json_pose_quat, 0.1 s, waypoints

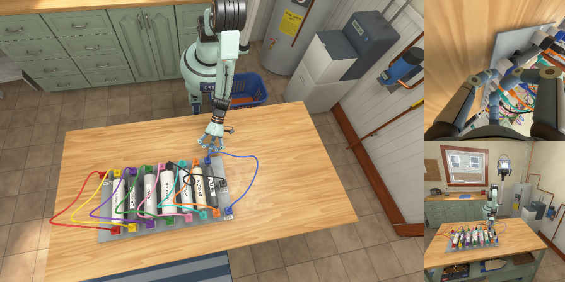R 514 -96 39, 65 -33 -68, 61 -30 73, 9, tips 0 0 146, 16 9 109, -16 10 108. Base. Camera 884 -197 937, -42 12 -90, 19 98 4
{"arm": {"position": [0.514, -0.096, 0.039], "rotation": [0.341, 0.780, 0.481, 0.209], "gripper": 0.009, "thumb": [0.000, 0.000, 0.146], "index": [0.016, 0.009, 0.109], "middle": [-0.016, 0.010, 0.108]}, "base": [0.000, 0.000, 0.000]}

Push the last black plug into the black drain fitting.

{"arm": {"position": [0.534, -0.104, 0.034], "rotation": [0.337, 0.781, 0.481, 0.210], "gripper": 0.010, "thumb": [0.000, 0.001, 0.146]}, "base": [0.000, 0.000, -0.001]}
